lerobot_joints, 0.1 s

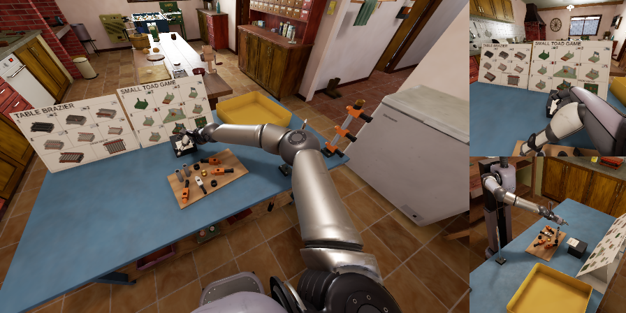R joints 99 21 64 71 -66 -14 54, 642 87 193, -5 75 -66, 100 5 -3, 61, tips 13 -11 103, 13 89 104, 5 37 62, -9 34 55. Torso joints 828. Base. Head -15 49. Camera 127 -22 659, 64 -17 -75, -26 -97 0
{"j1.pos": 99.0, "j2.pos": 21.2, "j3.pos": 63.6, "j4.pos": 71.4, "j5.pos": -65.6, "j6.pos": -14.5, "j7.pos": 53.6, "grip.pos": 75, "thumb_x.pos": 12.7, "thumb_y.pos": -10.6, "thumb_z.pos": 103.2, "index_x.pos": 12.6, "index_y.pos": 88.9, "index_z.pos": 103.8, "middle_x.pos": 5.0, "middle_y.pos": 36.7, "middle_z.pos": 62.2, "ring_x.pos": -8.6, "ring_y.pos": 33.8, "ring_z.pos": 55.4, "t1.pos": 828.3, "forward.pos": 0.0, "left.pos": 0.0, "turn_left.pos": 0.0, "pan.pos": -15.0, "tilt.pos": 48.6}

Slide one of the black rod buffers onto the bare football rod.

{"j1.pos": 99.2, "j2.pos": 23.7, "j3.pos": 64.4, "j4.pos": 70.7, "j5.pos": -76.3, "j6.pos": -23.3, "j7.pos": 52.4, "grip.pos": 75, "thumb_x.pos": 12.5, "thumb_y.pos": -10.3, "thumb_z.pos": 103.3, "index_x.pos": 12.5, "index_y.pos": 89.0, "index_z.pos": 104.2, "middle_x.pos": 5.0, "middle_y.pos": 36.1, "middle_z.pos": 61.9, "ring_x.pos": -8.7, "ring_y.pos": 33.7, "ring_z.pos": 56.1, "t1.pos": 827.8, "forward.pos": 0.0, "left.pos": -0.2, "turn_left.pos": 0.0, "pan.pos": -14.9, "tilt.pos": 48.6}
